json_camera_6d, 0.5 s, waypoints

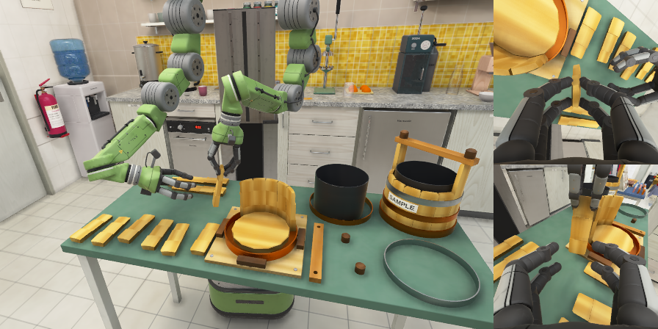R -183 69 877, 89 24 38, 31 30 -90, 49, tips 18 -33 146, 18 32 146, -18 32 147, -18 -32 147. L -78 14 871, -19 91 38, -97 -11 -22, 7, tips 19 11 147, 18 -12 147, -18 -12 146, -18 11 146. Base. Camera 1370, -4 -90 -43
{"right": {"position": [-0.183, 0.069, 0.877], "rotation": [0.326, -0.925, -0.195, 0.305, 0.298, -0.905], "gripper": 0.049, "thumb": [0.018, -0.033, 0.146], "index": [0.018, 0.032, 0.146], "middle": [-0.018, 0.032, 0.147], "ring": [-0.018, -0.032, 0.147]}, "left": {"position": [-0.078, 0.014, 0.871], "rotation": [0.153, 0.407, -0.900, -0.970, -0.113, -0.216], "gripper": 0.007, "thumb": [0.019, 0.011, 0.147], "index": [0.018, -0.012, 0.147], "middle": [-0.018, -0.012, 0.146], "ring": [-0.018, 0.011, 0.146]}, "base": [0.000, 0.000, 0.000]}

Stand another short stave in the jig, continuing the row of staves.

{"right": {"position": [-0.278, 0.102, 0.875], "rotation": [0.520, -0.710, 0.474, 0.679, 0.007, -0.734], "gripper": 0.049, "thumb": [0.018, -0.032, 0.146], "index": [0.018, 0.032, 0.146], "middle": [-0.018, 0.032, 0.147], "ring": [-0.018, -0.033, 0.147]}, "left": {"position": [-0.073, 0.028, 0.844], "rotation": [-0.388, 0.367, -0.845, -0.920, -0.203, 0.334], "gripper": 0.000, "thumb": [0.019, 0.000, 0.142], "index": [0.018, 0.003, 0.141], "middle": [-0.018, 0.002, 0.140], "ring": [-0.018, -0.002, 0.140]}, "base": [0.000, 0.000, 0.000]}
